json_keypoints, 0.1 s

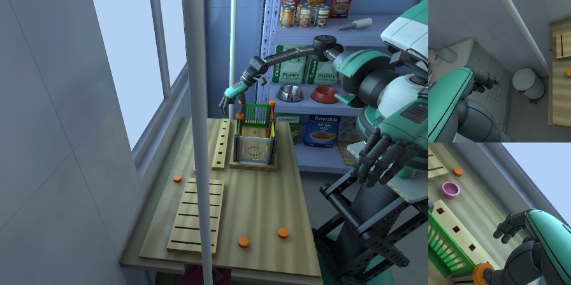R 414 -451 196, 0 0 -100, 100 -8 0, 47, tips 15 15 125, 24 78 126, 7 77 125, -10 40 66, -22 39 59. L 348 200 418, 0 0 -100, -98 -18 0, 96, tips 15 12 123, 21 -106 124, 4 -106 125, -13 -107 122, -28 -104 102. Base. Camera 757 485 754, -21 -78 -59, -96 27 -1
{"right": {"points": [413.8, -451.2, 315.8, 380.3, -448.4, 195.8, 447.5, -453.6, 195.8], "thumb": [15.5, 15.1, 124.6], "index": [24.0, 77.6, 125.8], "middle": [6.5, 77.4, 125.2], "ring": [-9.8, 40.1, 65.8], "little": [-21.6, 39.0, 59.3]}, "left": {"points": [347.2, 200.3, 538.3, 290.6, 189.6, 418.1, 404.6, 211.0, 418.5], "thumb": [15.1, 12.0, 123.1], "index": [21.1, -105.7, 124.2], "middle": [4.0, -106.2, 125.3], "ring": [-12.5, -106.9, 121.5], "little": [-28.1, -104.4, 102.2]}, "base": [0.0, 0.0, 0.000]}

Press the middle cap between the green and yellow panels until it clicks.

{"right": {"points": [414.7, -451.8, 302.6, 381.8, -449.0, 182.6, 447.7, -454.1, 182.6], "thumb": [15.5, 16.8, 124.7], "index": [23.9, 77.7, 125.7], "middle": [6.1, 77.3, 125.2], "little": [-21.4, 39.0, 59.4]}, "left": {"points": [348.3, 199.4, 538.0, 291.6, 188.8, 417.8, 405.6, 210.2, 418.1]}, "base": [-0.1, -0.1, 0.000]}
